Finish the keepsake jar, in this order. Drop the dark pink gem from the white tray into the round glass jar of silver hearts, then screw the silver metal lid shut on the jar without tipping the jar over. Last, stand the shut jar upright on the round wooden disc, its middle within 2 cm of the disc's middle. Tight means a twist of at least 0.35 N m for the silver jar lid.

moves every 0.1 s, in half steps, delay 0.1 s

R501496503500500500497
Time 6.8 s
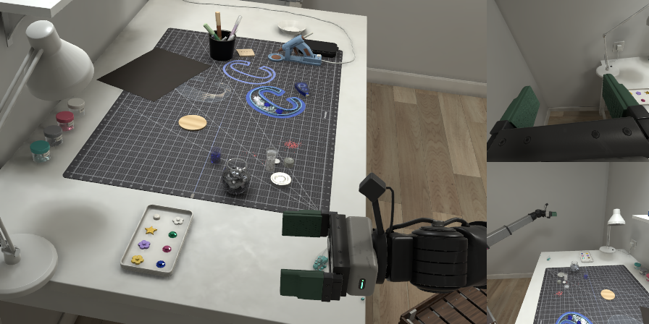C536 R522638389401507507507498600094e592642397

R496504512499500497500
R489516526498500495494
R477534545497502492500
R466550563497502487494
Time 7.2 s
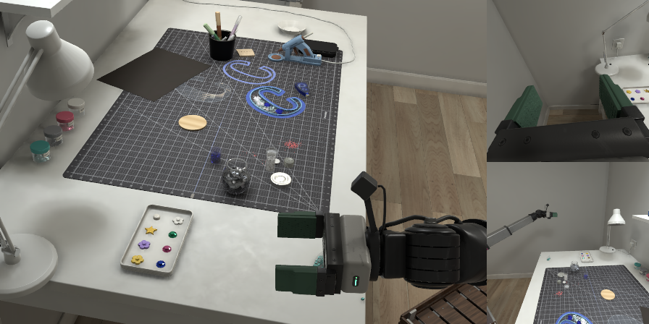C536 R520641393401510508507498600085e591643399

R459560576497502485500
R459564580497504485494
R459566580497504485500
R459564580495504484494
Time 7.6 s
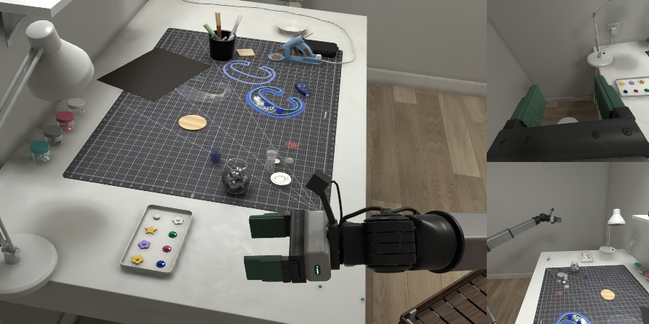C536 R511655408403520509510499600073e583650411

R459562580496504482500
R457564579497504483494
R457564579497504485500
R460564578497504485494
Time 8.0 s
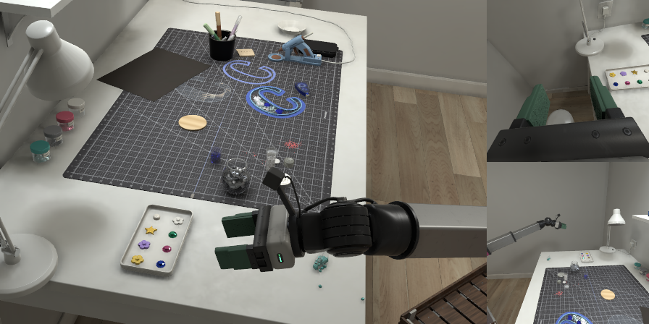C536 R502669425406532511512501599061e573658426

R460564578497504483500
R459564580497504483493
R460562578497506485500
R459564580497506485494
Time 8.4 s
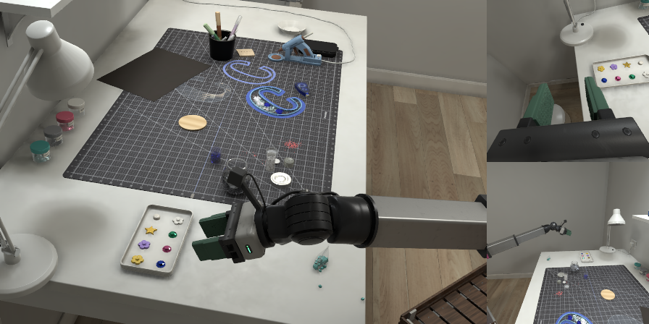C536 R494682440410542513515501599048e562666440

R460564578497504483500
R460562578497504483495
R460560578497506485500
R459554576497506485494
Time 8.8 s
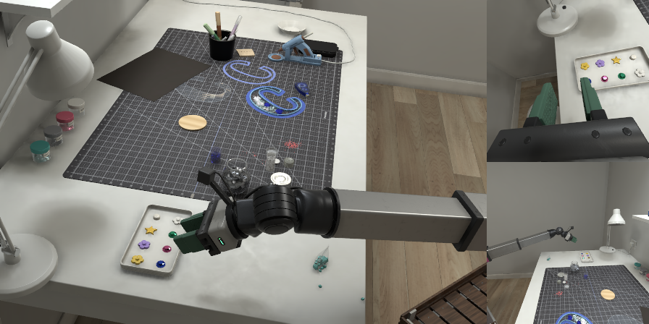C536 R484698458417554515519501598037e550675454

R461548577498506486500
R463544573498506486497
R469536565497504487500
R475524548498504490500
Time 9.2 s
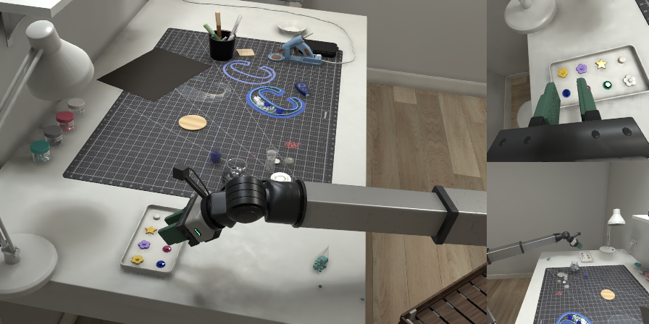C536 R475709474424563518523501597028e539681467

R486512531
R495504513
R501498503501500498500
hold
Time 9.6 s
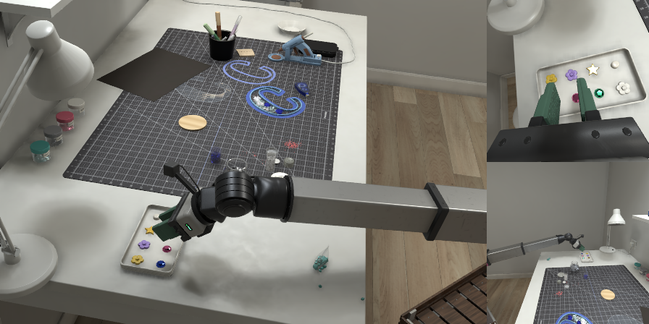C536 R472712479426565518524500597028e533683473

hold
R500508504
R499524511
R498536513
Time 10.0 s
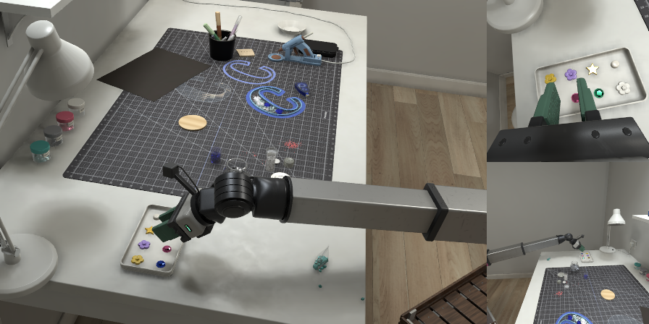C536 R472714480427566519524500597028e533684473

R499540511
R501536507
R502530505
R501520503
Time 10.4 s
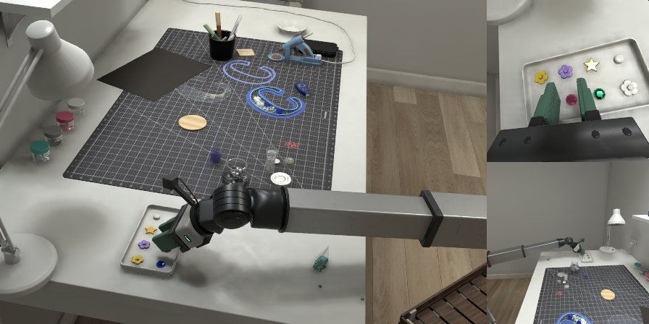C536 R472722481427566519524500597028e533692474

R502508501
R502500501
R502498501500500500472
hold
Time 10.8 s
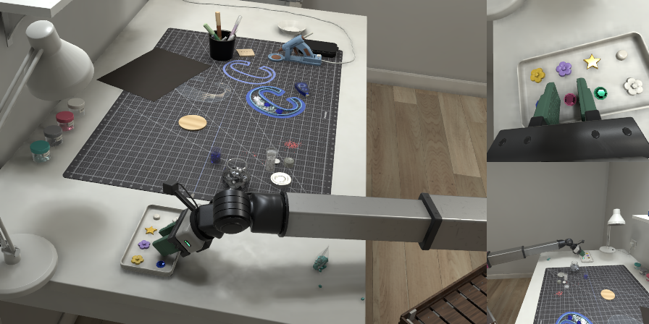C536 R472725481427566519524500597028e533694474

hold
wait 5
R501494503
R501492503
R501494503
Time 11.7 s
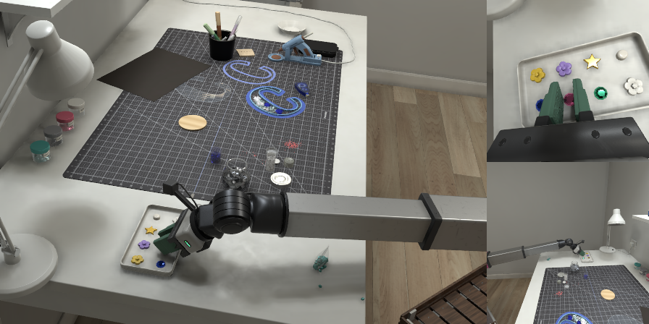C536 R472725481427566519524500597018e533694474

hold
hold
R501494503
R503478504
R504458505
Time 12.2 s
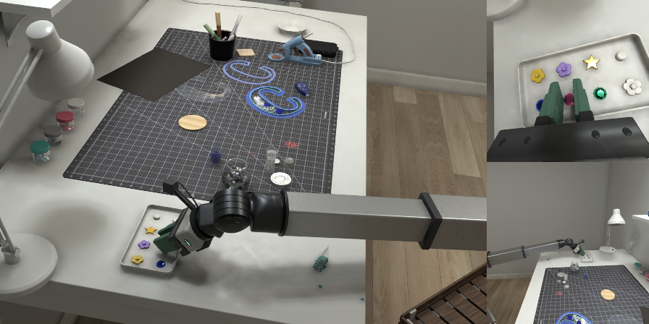C536 R472724482427566519524500597018e533694474

R510434512
R515416523500502500500
R526414542500506500500
R538428562498508499500
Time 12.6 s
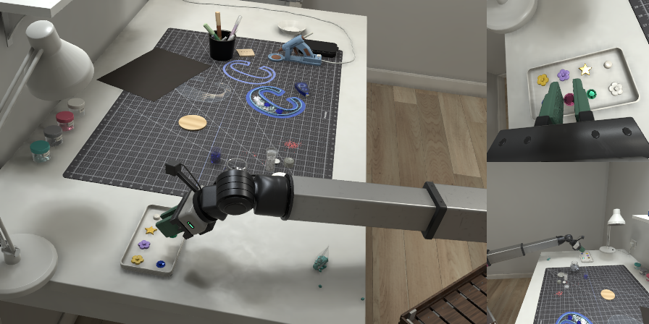C536 R474712484427566519525500597018e534683476

R547444575498508499500
R552460583500508500500
R554476588500510500500
R556488589500510500500
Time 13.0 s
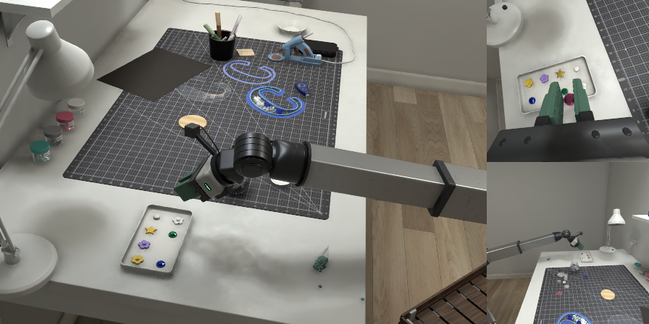C536 R483700499429566523531500595018e543672488

R557492592500510500500
R557494590500510500500
R555498586500510500500
R551504580500508500500
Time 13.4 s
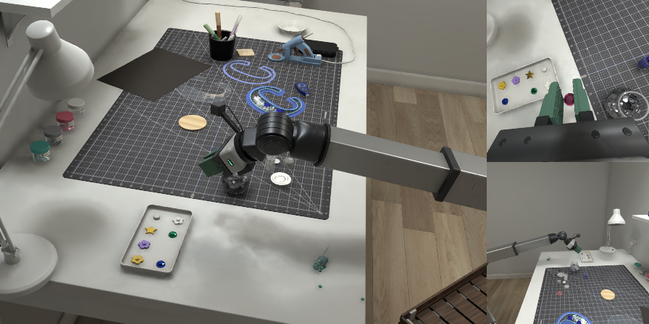C536 R495698518431566528537500593018e553670504

R544512572502508501500
R537520559502506501500
R530522547500506500500
R523518534
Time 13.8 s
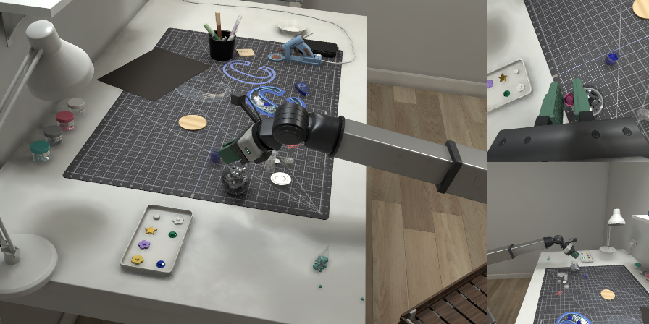C536 R504701533432566532542500591018e562674515

R512510520
R504502509500502500500
hold
hold
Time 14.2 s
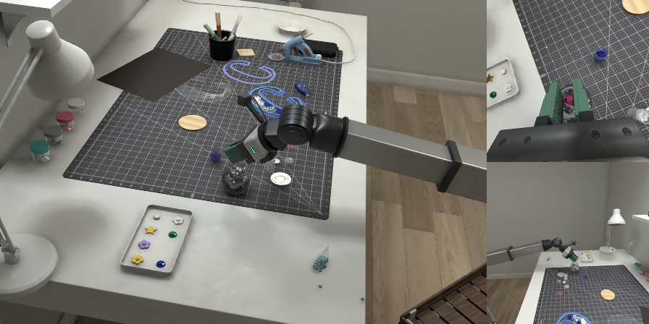C536 R507704538433566533544500590018e565676519

R502496501500500500516
hold
hold
hold
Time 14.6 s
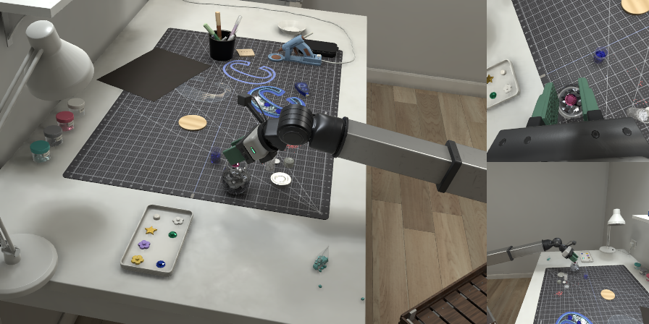C536 R507704538433566533544500590034e565676519

R504496502498500499503
R513488505493502492500
R525478508485506486507
R541474512476512477500
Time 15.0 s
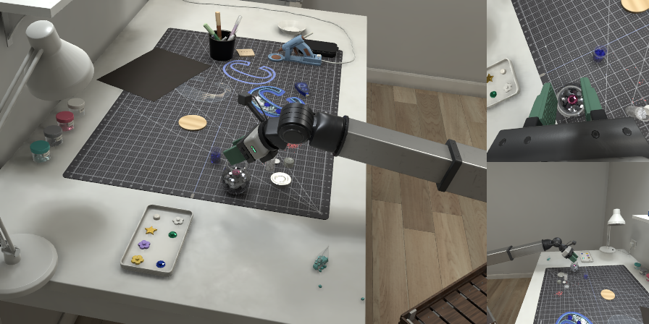C536 R508703538434568532545501589037e565674519

R554478514469516468511
R560500515467520463500
R561522517470520462510
R561536517470522462500
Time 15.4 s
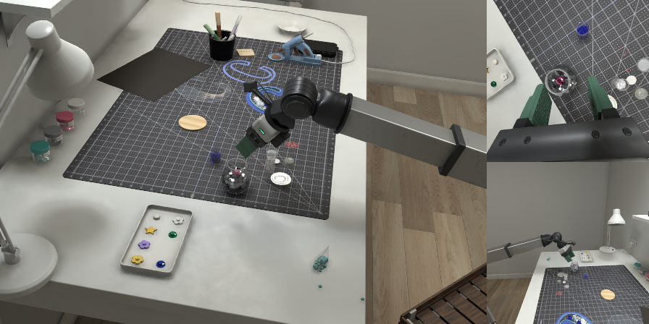C536 R517700540451584524554507584055e565664526

R562540516472522463503
R559544517474522462500
R555546515478520464500
R544542511482516469500
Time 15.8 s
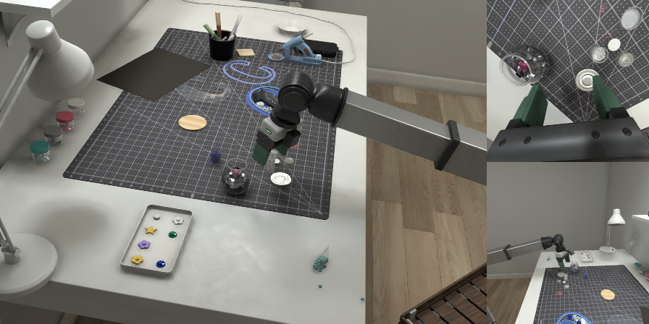C536 R531709544482598509570507571068e564667535

R534532508488512476500
R519516507
R507504504497502496500
hold
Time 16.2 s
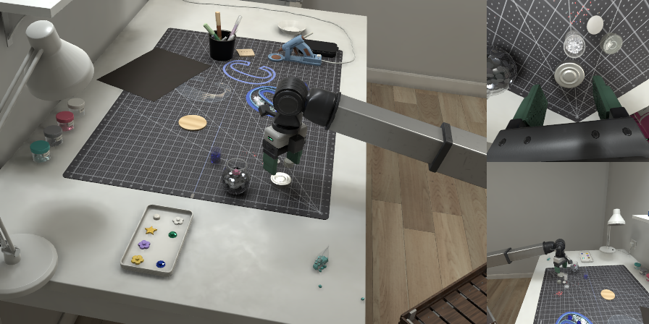C536 R538717546500600500577500564068e563673540

hold
hold
hold
hold
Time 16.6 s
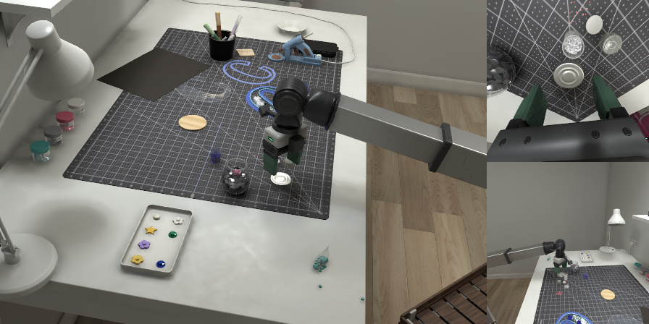C536 R538717546500600500577500564068e563673541

hold
hold
hold
hold
hold
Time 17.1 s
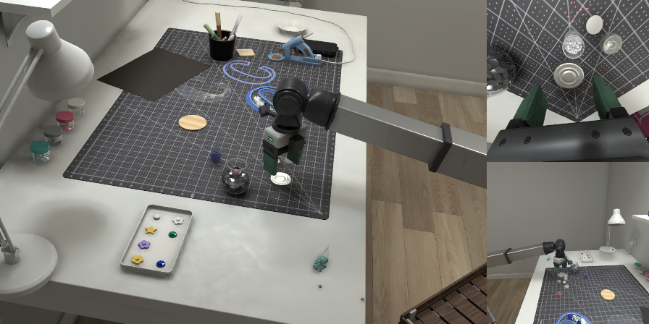C536 R538717546500600500577500564068e563673540

hold
R502500501
R502512501
R504528502
